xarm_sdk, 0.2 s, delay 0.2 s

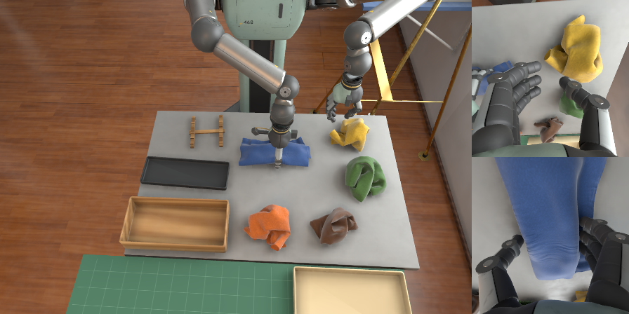R 559 64 802, 0 -1 -100, -100 2 0, 85, tips 0 -52 145, 23 51 146, 0 51 146, -23 51 147. L 476 274 925, 0 1 -100, 14 99 1, 27, tips 0 23 144, 23 -22 146, 0 -22 146, -23 -22 146. Base. Camera 1269 -16 1870, -54 -6 -84, -5 100 -4
right.set_servo_cartesian([559.4, 63.6, 801.8, 179.8, -0.3, -91.0])
right.set_gripper_position(574)
right.move_thumb(0.0, -51.9, 144.5)
right.move_index(23.0, 51.2, 146.4)
right.move_middle(0.0, 50.9, 146.4)
right.move_ring(-23.0, 50.9, 146.7)
left.set_servo_cartesian([476.1, 274.1, 924.5, 179.7, 0.1, 171.9])
left.set_gripper_position(183)
left.move_thumb(0.0, 23.2, 144.4)
left.move_index(23.0, -22.3, 146.3)
left.move_middle(0.0, -21.7, 146.2)
left.move_ring(-23.0, -21.9, 146.4)
base.move(0.0, 0.0, 0.0)

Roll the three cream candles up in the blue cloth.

right.set_servo_cartesian([558.5, 63.6, 810.9, 179.8, -0.3, -91.0])
right.set_gripper_position(590)
right.move_thumb(0.0, -53.4, 144.5)
right.move_index(23.0, 52.4, 146.3)
right.move_middle(0.0, 52.1, 146.4)
right.move_ring(-23.0, 52.1, 146.6)
left.set_servo_cartesian([474.2, 270.1, 921.5, 179.7, 0.1, 171.9])
left.set_gripper_position(185)
left.move_thumb(0.0, 23.3, 144.4)
left.move_index(23.0, -22.5, 146.3)
left.move_middle(0.0, -21.6, 146.3)
left.move_ring(-23.0, -22.4, 146.4)
